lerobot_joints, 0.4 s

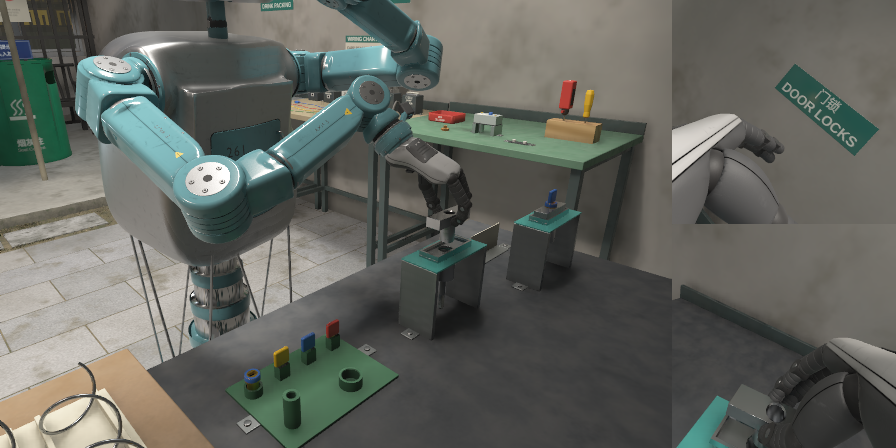R joints 73 13 -62 101 25 -94 89, 569 6 994, 17 30 -94, 96 -29 8, 20, tips 15 29 124, 24 63 125, 7 64 125. L joints 100 16 -55 120 21 -92 145, 504 -39 1358, 56 -83 -7, -83 -55 -8, 96, tips 15 12 123, 21 -106 124, 4 -106 125. Torso joints 281. Camera 824 -695 1269, -52 77 -37, 83 56 -1
{"right_j1.pos": 72.5, "right_j2.pos": 13.0, "right_j3.pos": -62.4, "right_j4.pos": 101.1, "right_j5.pos": 24.5, "right_j6.pos": -94.3, "right_j7.pos": 88.5, "right_grip.pos": 21, "right_thumb_x.pos": 15.3, "right_thumb_y.pos": 28.8, "right_thumb_z.pos": 124.4, "right_index_x.pos": 23.9, "right_index_y.pos": 62.5, "right_index_z.pos": 125.4, "right_middle_x.pos": 7.0, "right_middle_y.pos": 64.5, "right_middle_z.pos": 125.4, "left_j1.pos": 100.4, "left_j2.pos": 15.7, "left_j3.pos": -55.4, "left_j4.pos": 120.3, "left_j5.pos": 20.8, "left_j6.pos": -91.5, "left_j7.pos": 145.2, "left_grip.pos": 100, "left_thumb_x.pos": 15.1, "left_thumb_y.pos": 11.9, "left_thumb_z.pos": 123.1, "left_index_x.pos": 21.2, "left_index_y.pos": -105.6, "left_index_z.pos": 124.3, "left_middle_x.pos": 4.1, "left_middle_y.pos": -106.1, "left_middle_z.pos": 125.3, "t1.pos": 281.2}

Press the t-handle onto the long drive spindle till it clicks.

{"right_j1.pos": 71.1, "right_j2.pos": 13.4, "right_j3.pos": -62.3, "right_j4.pos": 100.9, "right_j5.pos": 24.4, "right_j6.pos": -93.0, "right_j7.pos": 88.7, "right_grip.pos": 5, "right_thumb_x.pos": 17.5, "right_thumb_y.pos": 44.7, "right_thumb_z.pos": 120.1, "right_index_x.pos": 22.9, "right_index_y.pos": 55.4, "right_index_z.pos": 123.3, "right_middle_x.pos": 6.3, "right_middle_y.pos": 56.5, "right_middle_z.pos": 122.5, "left_j1.pos": 100.4, "left_j2.pos": 15.7, "left_j3.pos": -55.4, "left_j4.pos": 120.3, "left_j5.pos": 20.8, "left_j6.pos": -91.5, "left_j7.pos": 145.3, "left_grip.pos": 100, "left_thumb_x.pos": 15.1, "left_thumb_y.pos": 11.9, "left_thumb_z.pos": 123.1, "left_index_x.pos": 21.2, "left_index_y.pos": -105.6, "left_index_z.pos": 124.3, "left_middle_x.pos": 4.1, "left_middle_y.pos": -106.1, "left_middle_z.pos": 125.3, "t1.pos": 281.3}
